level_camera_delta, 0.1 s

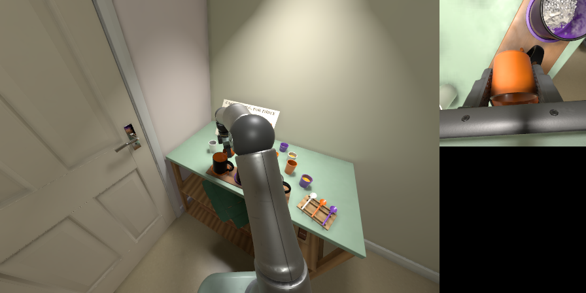R 50 528 610, 15 99 2, 9 0 -100, 51. Camera 668, 0 63 78, 100 0 0

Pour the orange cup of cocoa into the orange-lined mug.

R499498500501500483490
